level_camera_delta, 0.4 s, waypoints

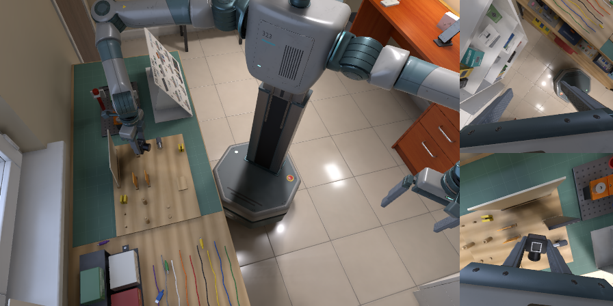R -328 1022 685, -1 100 0, 17 1 99, 49. L 519 710 281, 0 100 0, -87 0 48, 128. Base. Camera 1928, 4 84 54, 100 -5 0

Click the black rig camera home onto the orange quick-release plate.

R492437569501451499490 L500500500 B500500500
